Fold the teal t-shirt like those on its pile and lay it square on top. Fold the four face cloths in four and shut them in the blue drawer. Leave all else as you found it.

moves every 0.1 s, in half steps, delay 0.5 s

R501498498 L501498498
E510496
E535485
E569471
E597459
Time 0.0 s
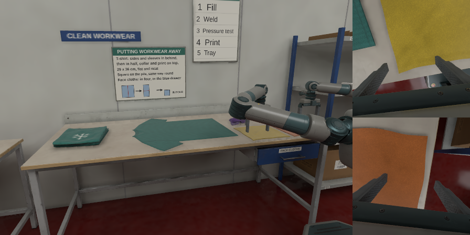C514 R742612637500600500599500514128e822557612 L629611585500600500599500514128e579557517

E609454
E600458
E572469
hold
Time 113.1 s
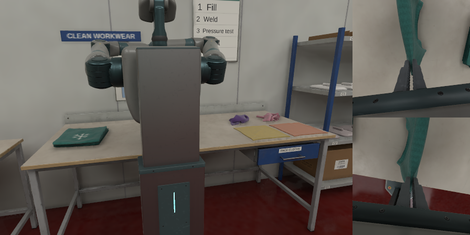C514 R469542569500600500597500525007e547471597 L457542623501600500403501475007e389477569

R507474506500470502500 L460474487500470502500
R514478511500468500500 L460476487500468500500
R517480516500468500500 L462478485500466500500e473486482
R520482521500468500500 L462480485500466500500e475486482
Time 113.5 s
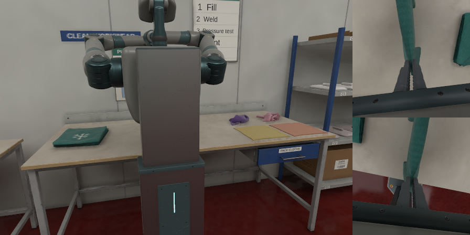C514 R464531568501600500596499528007e543466595 L449531621501600500404501472007e384471565

R523482524500466500500 L462482485500466500500e477486483
R525484526502466500500 L464484486500468500500e477490483
R526484528502466500500 L466484486500468500500
R526486530500468500497 L470484487500468500500
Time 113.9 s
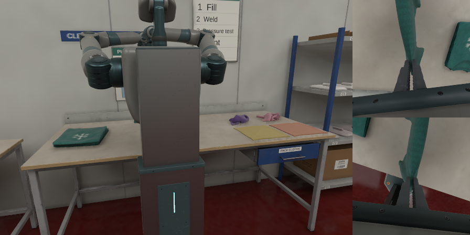C514 R465526569500600500590500544007e545467595 L441526619500600500410500456007e379469561

R526488532500468498500 L472486486500466500500
R525488534500468498500 L476488486500466500500
R523490534502466498500e524514503 L481490485500466500500
R521490533500466500500e527504498 L485490486500466500500
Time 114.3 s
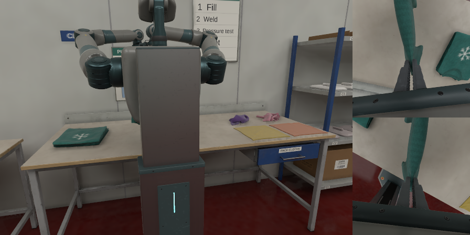C514 R468524574500600500580500561007e550469596 L435524617500600500420500440007e374466558

R520492531500466500500e528490492 L491490486500466500500
R518492531500468500500e524494493 L495490487498468502500
R515492534502468500500e519502498 L495492487498468502500
R514492536502468500500e517500498 L497492487500468500500
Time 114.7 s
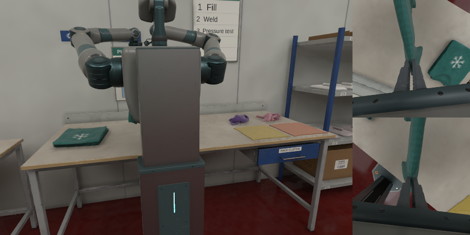C514 R472522580500600500566500575006e554472596 L430522616500600501434501425007e370465555

R514494538500466500500e515494495 L497494487500466500500
R512492540500466500500e515496495 L497492485500466500500
R511492541502466500500 L497492485500466500500
R511494543502468500500 L497492485500468500500
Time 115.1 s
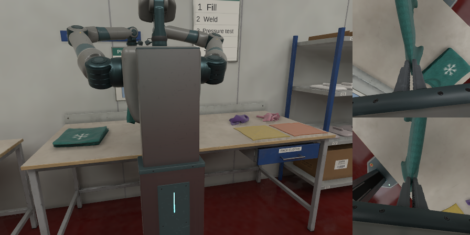C514 R476521585500600500551500586006e558471595 L429520614500600500450500414007e369463553

R510494545502468498500e506506501 L497494485500468500500e498488491
R510494547500468500500e507494495 L497494485500468500500e498486491
R510494547500466500506e505494497 L500494484500466500500
R509494549502466500500e502504500 L500494482500466500500
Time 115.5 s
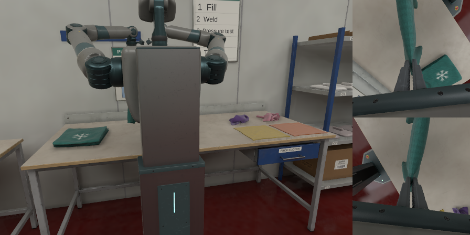C514 R478520592500600500533500595006e561470594 L428520612500600500468500405007e368461551

R509496551502466500500e497512505 L500496482500466500500
R509496553502468500500e498504502 L500496484500468500500
R505496550502470500500e497492497 L502496484500470500500
R504496544502474500500e494492499 L501496486500474500500
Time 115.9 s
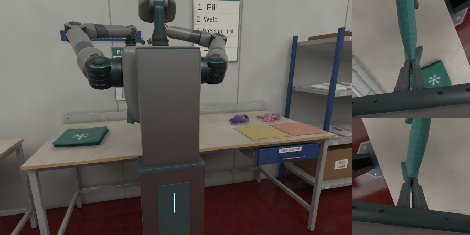C514 R480519601500600500514500599006e562470594 L427519610500600500486500401007e367458549

R505496534502478500500e494498501 L501496486500478500500
R503496525502484500500 L500496490500484500500
L502498492500490500500
R501498504 L501498496
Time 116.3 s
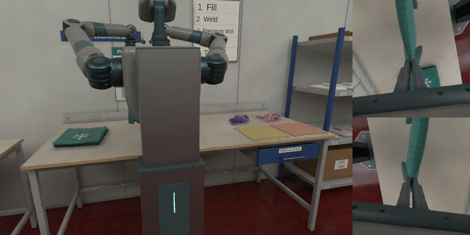C514 R481519610500600500494500600006e563471594 L427519607500600500506500400007e367456547

hold
hold
hold
R500498498
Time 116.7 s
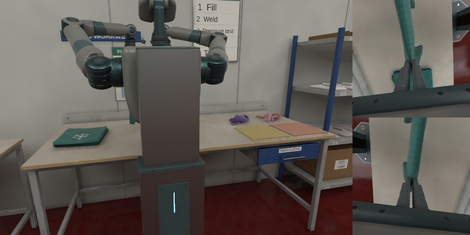C514 R482519616500600500482500598006e562470594 L427518606500600500518500402007e366455546

hold
R500498498500498500500
hold
hold
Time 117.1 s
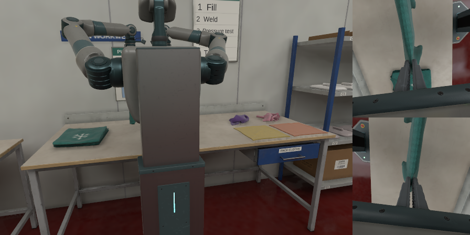C514 R482519616500600501481499598006e562470594 L427518606500600500519500402007e366455546

hold
hold
hold
hold
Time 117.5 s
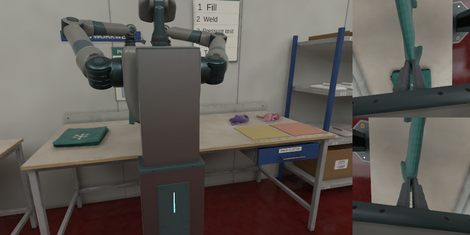C514 R482519616500600500481499598006e562470594 L427518606500600500519500402007e366455546

hold
hold
hold
hold
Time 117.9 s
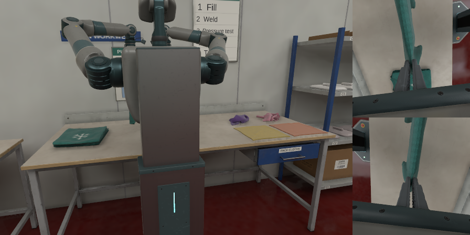C514 R482519616499600500481499598006e562470594 L427518606500600500519500402007e366455546

hold
hold
B500502500
B500509500
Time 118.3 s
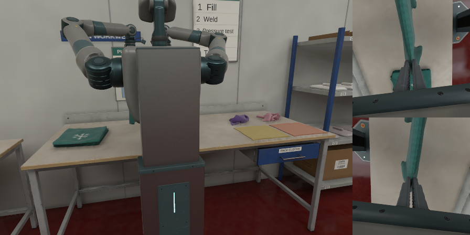C514 R482519616500600500481500598006e562470594 L427518606500600500519500402007e366455546

B500518500
B499528500
R489496493500500498500 B499536500
R491496494 B499544499
B499551499
B499557499
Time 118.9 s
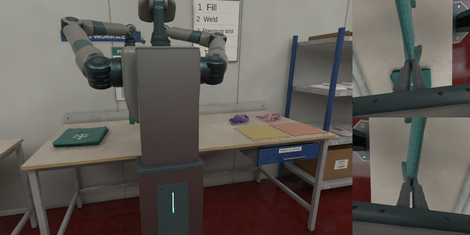C514 R480519616499600500481499598006e559470593 L425518605499600500519500402007e363455545

R500498498 B499562499
B498566499
B498569499
B498571499
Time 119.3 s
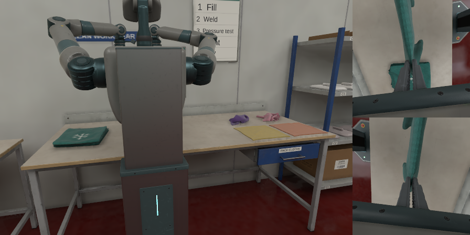C514 R461519611500600500481500598006e541470589 L407518601500600500519500402007e345455541

B499572499
B498570499
B498568499
B499565500
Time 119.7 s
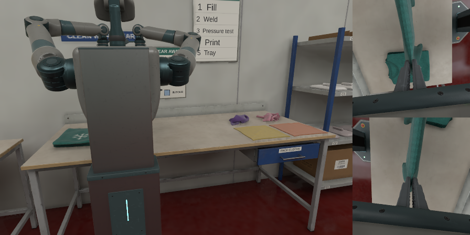C514 R435519605500600500481500598006e515470582 L380519595500600500519500402007e319455536

B499561499
B499555499
B499548499
B499541500
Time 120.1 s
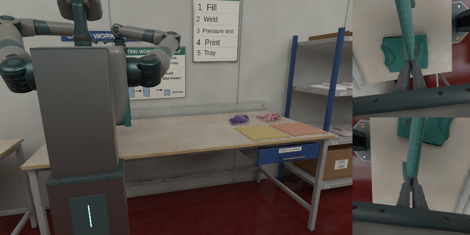C514 R405519599500600500482500598006e486470575 L351519588500600500518500402007e289455529

B499533500
B499524500
B500515500
hold
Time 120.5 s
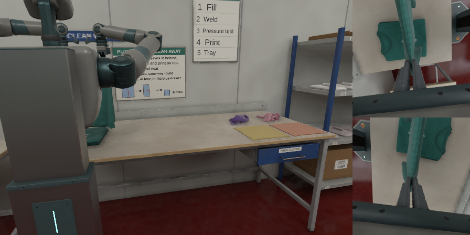C514 R382518593500600500482500598006e462470570 L327519583500600500518500402007e266455525

hold
hold
hold
hold
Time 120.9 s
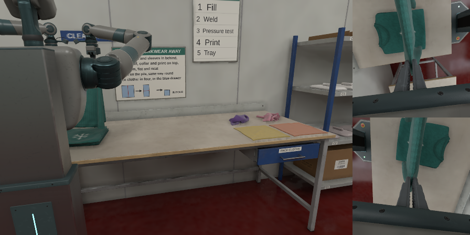C514 R371518591500600500482500598006e452470568 L316519581500600500518500402007e256455522

hold
hold
hold
hold
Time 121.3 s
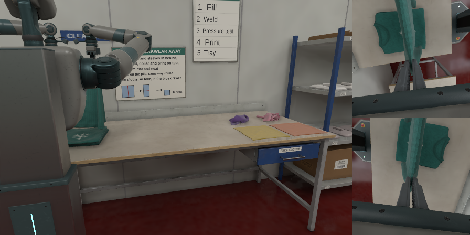C514 R372519591500600500482500598006e452470568 L318518581500600500518500402007e255455522

hold
hold
hold
hold
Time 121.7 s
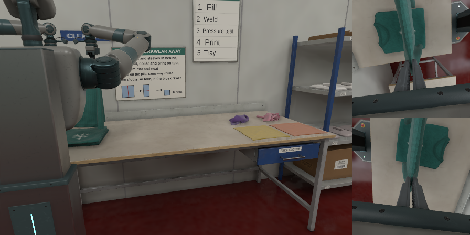C514 R371519591500600500482500598006e451470568 L317518581500600500518500402007e255455522

hold
hold
hold
hold
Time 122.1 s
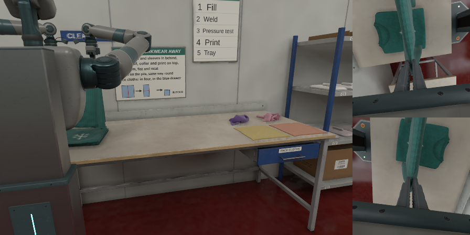C514 R372519591500600500482500598006e452470568 L317518581500600500518500402007e255455522

hold
hold
hold
hold
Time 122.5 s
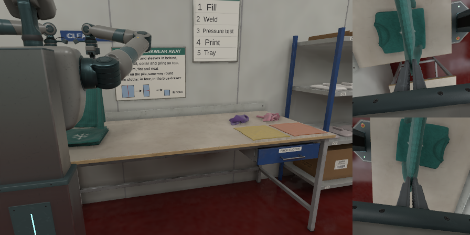C514 R372519591500600500482500598006e452470568 L317518581500600500518500402007e255455522

hold
hold
hold
hold
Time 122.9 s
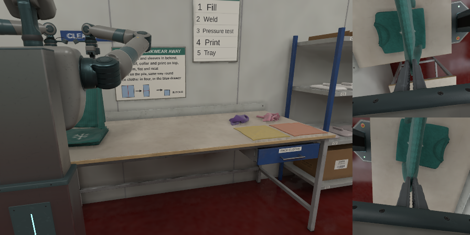C514 R372519591500600500482500598006e452470568 L317518581500600500518500402007e255455522

R498498508502500500500 L498498508502500500500
R496498520506500501500 L496498520506500501500
R491498535510502502500 L490498539510502502500
R488498548512502503500 L486500554512502503500
R483498562516502503500 L483500570516502503500
R482500574518502502500 L481500580518502504500e518510520
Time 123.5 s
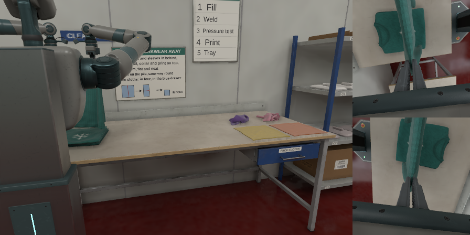C514 R372519591500600501482499598006e451470568 L317518581500600500518500402007e255455522

R481500580522502503500 L480498586522502505500e519508518
R481498580522502505500 L480498586522502505500e519510518
R481498580522502505500 L480498586522502503500e518516522
R483498580522502505500 L480498586522502503500e518518522
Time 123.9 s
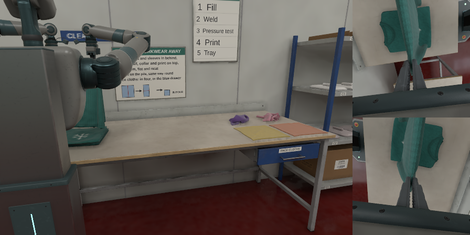C514 R370519599498600506483494598006e449471569 L315519590499600506517506402007e257457524

R482500582522502503500 L482500586522502505500e520518523
R483500580522502503500 L482500584523502505500e520518523
R483500580523502505500 L484500585523502505500e519520525
R485498581523504505500 L484500583522502505500e520522523
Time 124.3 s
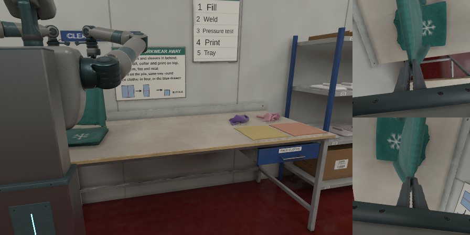C514 R366519613497598517484482597006e445471570 L312519605497598517516518403007e260458527

R487498581522504505500 L484500583522502505500e521524525
R487500581522502503500 L484500583522502505500e525524526
R487504579522502503500 L486504583524502503500e523526525
R487510579523500505500 L486510583524502503500
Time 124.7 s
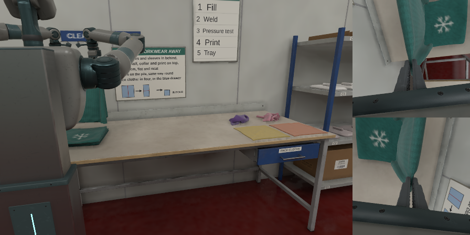C514 R364519627496596529486471595006e441473571 L309519620495596529514529405007e263461530

R487518579523500505500 L487518579524502503500
R488526577523500505500e481528510 L488526577523500505500
R491532572522500503500 L489532571522500505500
R492532564520500502500 L491532563520500504500
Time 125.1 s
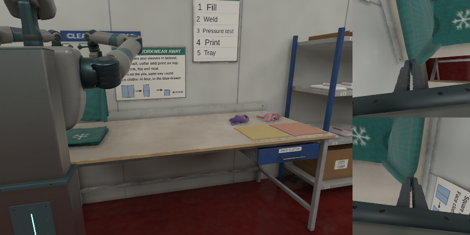C514 R361520642494591540488460591006e437474572 L306520634494591540512540409007e266464534

R493526550518500504500 L493526550516500501500
R494520536514500503500 L496518536514500501500
L498508518
R499502506
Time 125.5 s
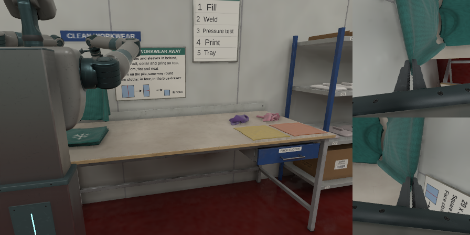C514 R359524655493586551489448585006e435478573 L304524648492586551511552415007e269469538

hold
hold
hold
hold
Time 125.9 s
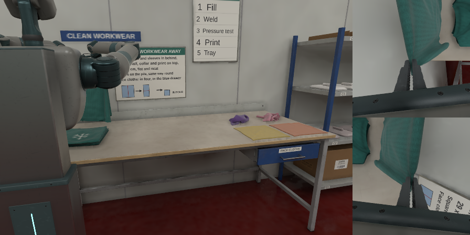C514 R358529663492581558490442581006e434482574 L304529656492581557510558419007e270474540

L500498498
R503496497
hold
hold
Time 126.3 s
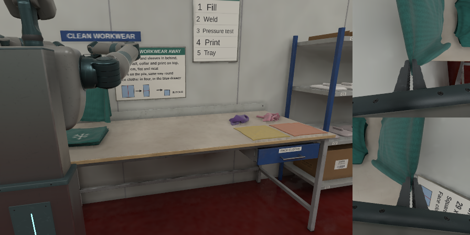C514 R358529663492581558490441580006e434482574 L303528656492581558510559420007e270474540

R503496497
hold
hold
hold
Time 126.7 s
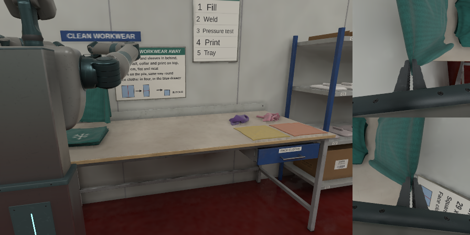C514 R358529663492581558490441580006e434482574 L303529656492581558510559420007e270474540

hold
hold
hold
hold
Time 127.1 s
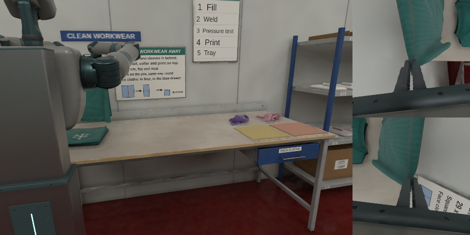C514 R359528663491581558490441580006e434482574 L303529656492581558510559420007e270474540

hold
hold
hold
hold
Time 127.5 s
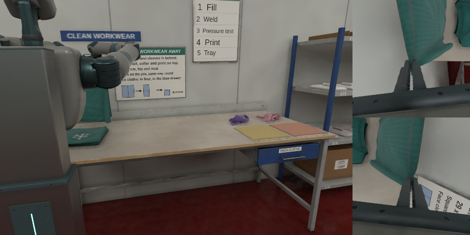C514 R359528663491581558490441580006e434482574 L303529656492581558510559420007e270474540

hold
hold
hold
R502504492502500500500 L502506492502500500500
R503512488504500501500 L503514488504500501500
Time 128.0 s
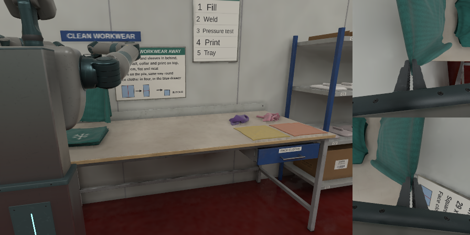C514 R359528663491581558490441580006e434482574 L303529656492581558510559420007e270474540

R506526483506500501500 L504526482506500501500e488506497
R507534477508500502500 L507534477508500502500
R509544469508500502500 L508542471510500502500
R510546463510500502500 L508546465510500502500
R509546459510500502500e533520501 L507546457510500502500
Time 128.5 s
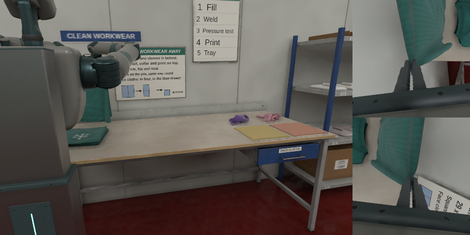C514 R359529663491581558490441580006e435483574 L303529656492581558510559420007e269474540

R508544453508500502500 L507544450508500502500
R507542446506500501500 L508542444506500501500
R508540442506500501500 L508540442506500501500e472506486
R509540440506500501500 L509540440506500501500e474506486
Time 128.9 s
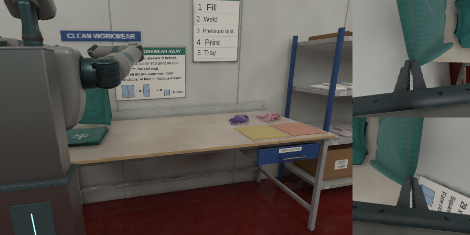C514 R360535659491578562491437577006e441486575 L304536652491578562509563423007e264474538

R509538440 L509538440506500501500
R509538440504500501500 L507538440506500501500
R507538440504500501500 L509538440
R506542442506500499500 L506540442504500499500
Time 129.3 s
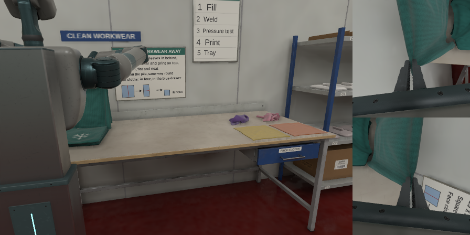C514 R361543651490575566491433574006e447489574 L305543644490575566509566426007e258475535

R508542442 L508542442504500499500
R508542444504500501500 L508544444504500501500
R508542444504500501500e506524501 L508544444504500501500e488524499
R507544446504500501500 L507544446504500501500
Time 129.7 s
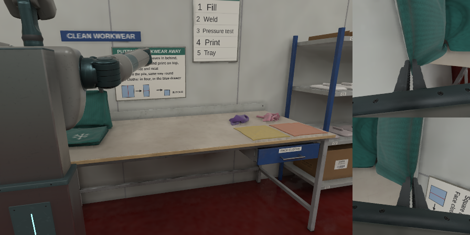C514 R362550642490573568492431572006e452492574 L307550635490572569508569428007e254477532

R507544446504500501500 L507544446504500501500
R507546446504500501500 L507544446504500501500
R508546444504500501500 L507544446504500501500
R509544447504500499500 L508544444504500501500
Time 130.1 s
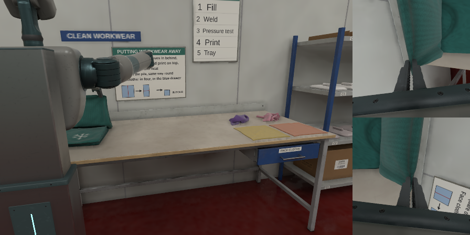C514 R363557632489571570492429570006e454496574 L308558625490570570508571430007e250480531

R510544445504500499500 L508546444504500501500
R507544446504500501500e493532503 L508544444504500501500e499536506
R507544446504502501500 L507546446504500501500
R507544446504502501500 L507544446506500501500
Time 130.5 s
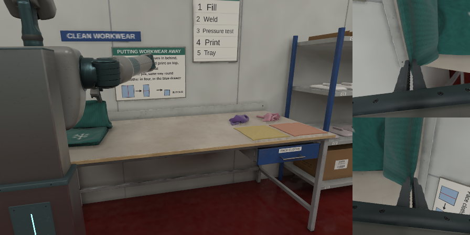C514 R364565624489569572492427568006e455501574 L309565617489569572508573432007e247485531

R508544444504500501500 L507544446
R508544444506500501500 L507542446504498501500
R508542444 L508542444504500501500
R508542444506500499500 L510542445506500501500e501548506
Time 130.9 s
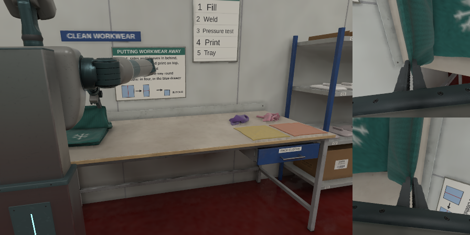C514 R365573615489567574492426566006e454507574 L310573608489567574508574434007e246491531

R508542444 L508542444506500501500e503546507
R508542444506500499500 L508542444e507546508
R510542445 L508542442504500501500e507548508
R508542442504500501500 L508542442506500501500e509552506
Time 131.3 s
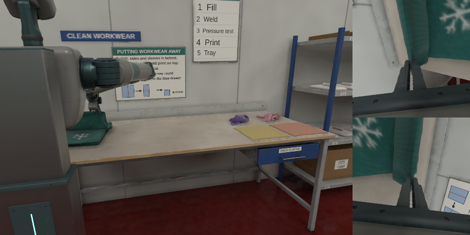C514 R367581606489565575493424565006e453514575 L311581599489565575508576435007e245499532

R508540442504500501500 L508542442
R508540442506500501500e477550495 L510540443506500501500
R510540443e475552493 L510540443e503572495
R508540442506500501500e473552492 L510540443506500501500e497588487
